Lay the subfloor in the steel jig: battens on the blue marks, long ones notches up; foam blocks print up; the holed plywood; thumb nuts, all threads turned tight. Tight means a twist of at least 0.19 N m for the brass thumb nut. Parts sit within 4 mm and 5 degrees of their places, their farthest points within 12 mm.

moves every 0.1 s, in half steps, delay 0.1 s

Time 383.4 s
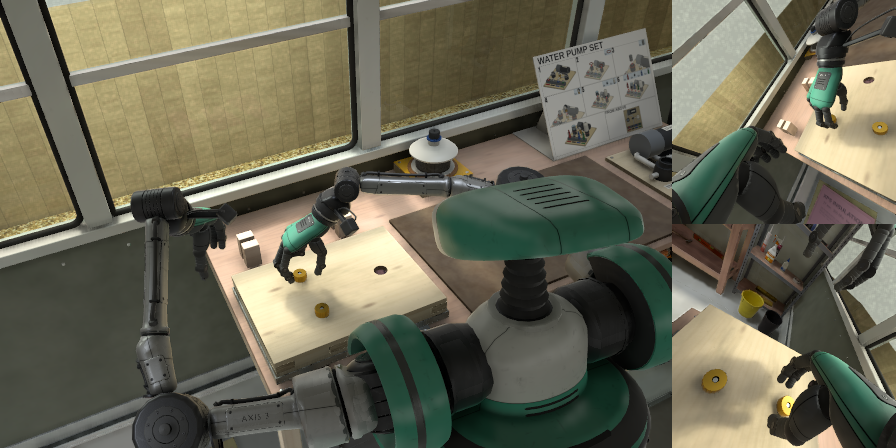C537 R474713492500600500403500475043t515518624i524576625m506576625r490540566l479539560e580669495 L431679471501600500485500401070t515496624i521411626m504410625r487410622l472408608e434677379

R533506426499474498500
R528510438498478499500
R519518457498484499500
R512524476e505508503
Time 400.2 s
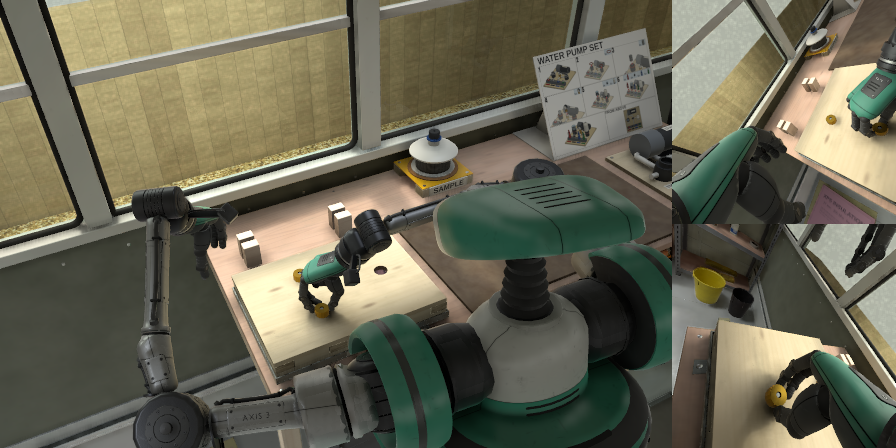C537 R482719477500600500406500535015t511532623i524566625m505558622r490543556l478542551e584666496 L432678471500600500485500401070t515496624i521411626m504410625r487410622l472408608e434678379

R494502493500532500500
Rt519526489m500498499
Ri498488496m500497498
hold
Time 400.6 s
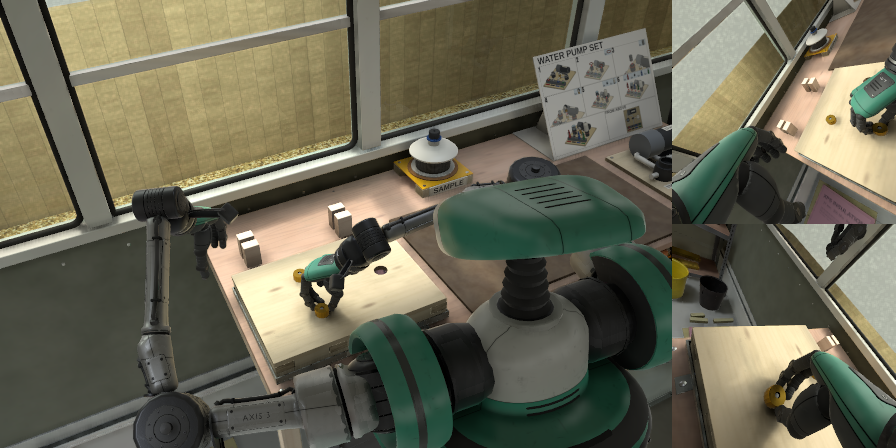C537 R482719477500600500412500547013t511533623i523565624m505557622r490543556l478542551e583665496 L432678471500600500485500401070t515496624i521411626m504410625r487410622l472408608e434678379

R491500490t513519493i498491497m500499499
R490492488t505506499i499497500m500501501
R492482488t499500500i501500500m500502501
R493472490500502500500t500501500i501500500
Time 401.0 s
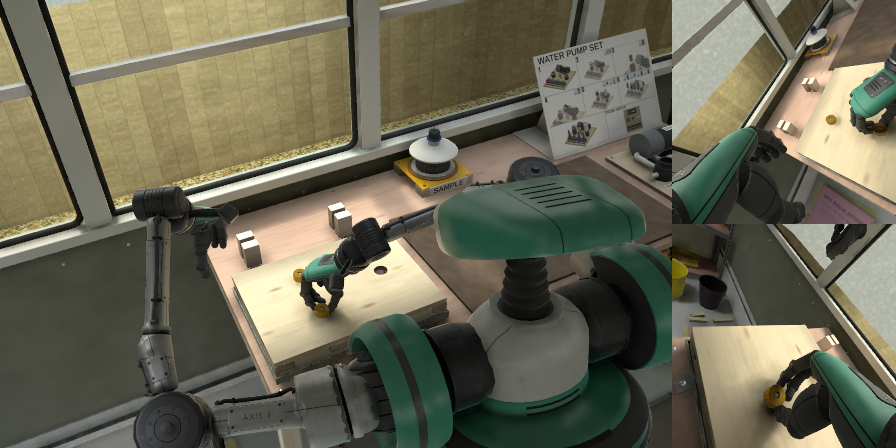C537 R481718477500600500412500547015t509531623i523566625m505556621r490543556l478542551e582665495 L431679471500600500485500401070t515496624i521411626m504410625r487410622l472408608e434678379

R495468491t502502499
R498476492t503502499i500501500m500501500
Rt503495500i500505500m500506501r500499501l500499501
Rt503488502i500511501m500514503r500500503l500500503
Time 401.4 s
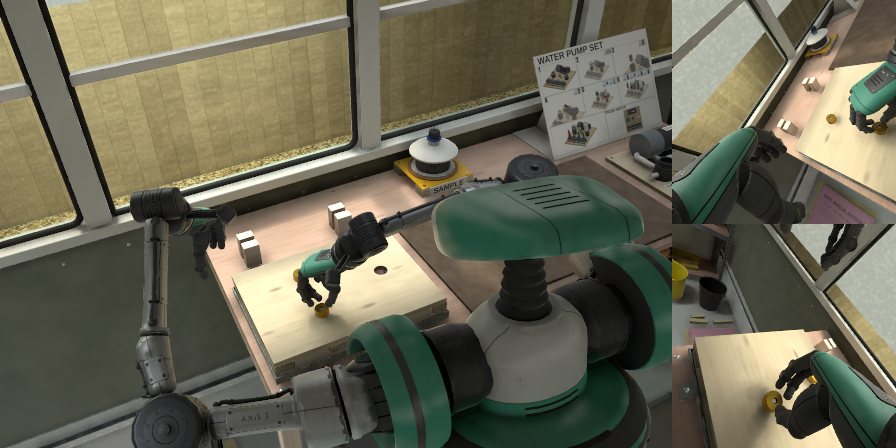C537 R481714475500600500412500548015t510532622i524566625m505557622r490543556l478542551e582663495 L431678470500600500485500401070t515496624i521411626m504410625r487410622l472408608e434678379

Rt503487502i500512501m501516503r500499504l500499504
Rt503491501i500507500m501512502r500497505l501497504
Rt502495500i500501500m501507501r500498506l501498505
Rl501499503
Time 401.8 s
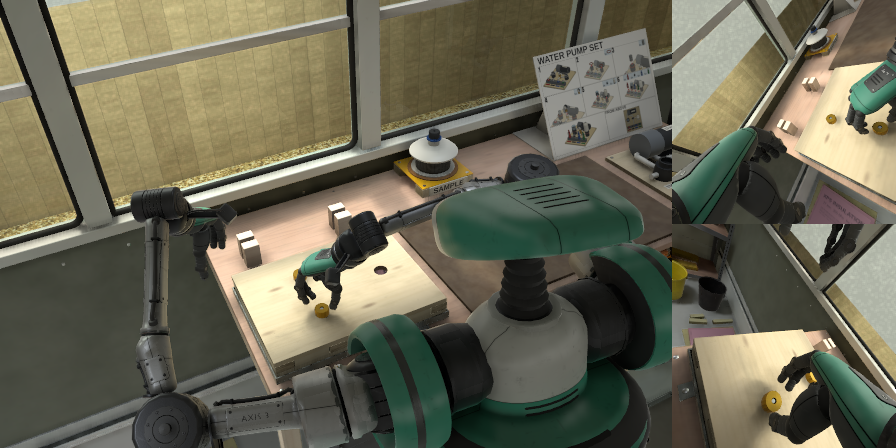C537 R481714476500600500412500548042t514518624i524577625m506575625r490540562l478539556e582663495 L431679471500600500485500401070t515496624i521411626m504410625r487410622l472408608e434678379

hold
Rr500500502l500500502
R500502500
R500510500
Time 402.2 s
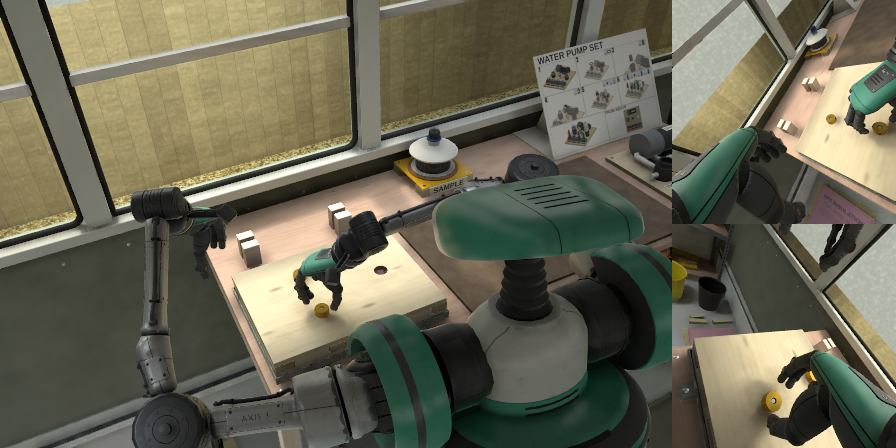C537 R481714476500600500412500548044t515517624i524576625m506576625r490540566l478539560e582663495 L431679471500600500485500401070t515496624i521411626m504410625r487410622l472408608e434678379

R500520500
R500526500l501500500
R500526500500494500500e505506503
R500516500500470500500e512510507
